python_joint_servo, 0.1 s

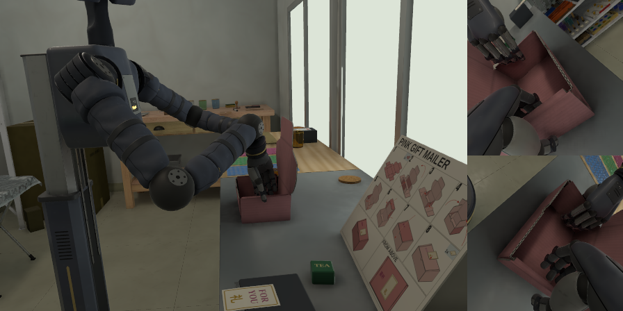R joints 38 27 -49 105 50 -86 -40, 486 -90 79, 22 -31 -93, 3 95 -31, 35, tips 15 25 124, 22 82 126, 4 68 125, -13 69 121, -27 71 109. L joints 47 42 -67 92 89 -54 -55, 488 116 26, 5 -4 -100, -3 100 -4, 24, tips 16 -29 124, 21 -69 125, 4 -68 125, -12 -68 122, -27 -66 109. Torso joints 739. Base. Camera 380 -1100 442, 3 97 -22, 100 -4 -6
right.servo_j([0.663, 0.472, -0.850, 1.835, 0.866, -1.502, -0.704])
right.gripper.move(0.035)
right.move_thumb(0.015, 0.025, 0.124)
right.move_index(0.022, 0.082, 0.126)
right.move_middle(0.004, 0.068, 0.125)
right.move_ring(-0.013, 0.069, 0.121)
right.move_little(-0.027, 0.071, 0.109)
left.servo_j([0.816, 0.736, -1.178, 1.601, 1.545, -0.944, -0.966])
left.gripper.move(0.024)
left.move_thumb(0.016, -0.029, 0.124)
left.move_index(0.021, -0.069, 0.125)
left.move_middle(0.004, -0.068, 0.125)
left.move_ring(-0.012, -0.068, 0.122)
left.move_little(-0.027, -0.066, 0.109)
torso.move(0.739)
base.move(0.000, 0.000, 0.000)

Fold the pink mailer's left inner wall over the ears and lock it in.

right.servo_j([0.669, 0.473, -0.806, 1.895, 0.887, -1.527, -0.626])
right.gripper.move(0.034)
right.move_thumb(0.015, 0.024, 0.124)
right.move_index(0.021, 0.076, 0.125)
right.move_middle(0.004, 0.070, 0.125)
right.move_ring(-0.013, 0.070, 0.121)
right.move_little(-0.027, 0.072, 0.109)
left.servo_j([0.816, 0.735, -1.178, 1.598, 1.545, -0.944, -0.967])
left.gripper.move(0.025)
left.move_thumb(0.015, -0.029, 0.124)
left.move_middle(0.004, -0.067, 0.125)
left.move_ring(-0.012, -0.067, 0.122)
